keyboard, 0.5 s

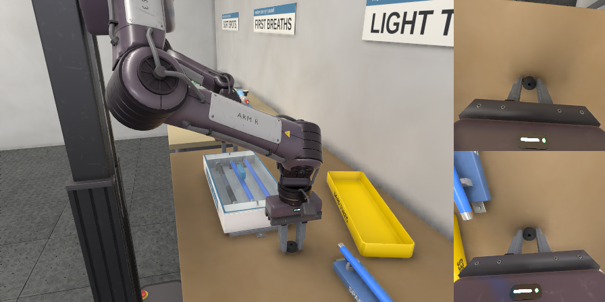R 131 467 582, 0 100 0, -98 0 -19, 27. L -2 467 1096, 0 100 0, 98 0 19, 29. Base. Camera 483, -1 38 93, 100 3 0

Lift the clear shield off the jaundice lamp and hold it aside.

R> r3 z13 L> r3 w1 z11
